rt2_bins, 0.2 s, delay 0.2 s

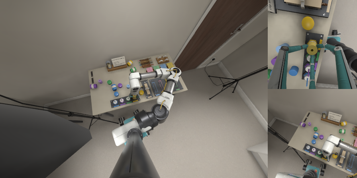R 300 -156 80, 0 0 -100, -85 53 0, 33, tips 0 -24 199, 20 11 199, -20 11 199. Camera 47 -32 1018, 33 -15 -93, -42 -91 0

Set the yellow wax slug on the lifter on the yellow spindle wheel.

0 127 128 128 128 128 128 228 128 128 128 128 128 128 128 128 128
